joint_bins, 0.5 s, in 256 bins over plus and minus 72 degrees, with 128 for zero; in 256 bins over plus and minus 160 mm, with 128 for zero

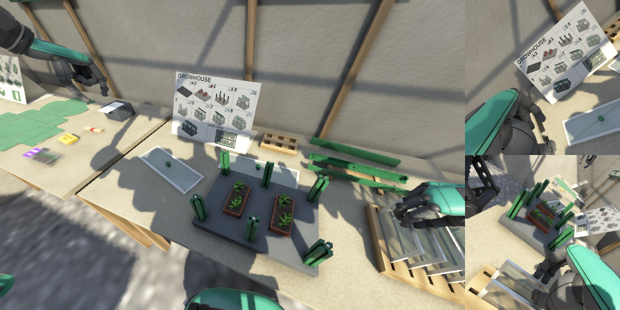R joints 93 104 -96 108 132 -71 -84, 343 -390 115, 2 12 -99, 23 97 12, 14, tips 15 32 124, 24 61 125, 6 61 125, -10 40 66, -22 39 59. L joints 66 69 -21 87 82 -91 -11, 520 440 318, 0 0 -100, -94 34 0, 19, tips 15 -23 124, 15 -70 125, 7 -44 74, -10 -40 66, -21 -39 59. Torso joints 238. Base. Head 7 37. Camera 144 10 493, 71 9 -70, 12 -99 -2

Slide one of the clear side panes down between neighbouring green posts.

128 128 128 128 128 128 128 12 128 131 128 128 124 128 128 124 128 128 128 128 128 128 128 128 128 128 128 128 128 128 50 128 128 128 128 128 128 128 128 128 128 128 128 128 128 128 128 128 128 128 128 128
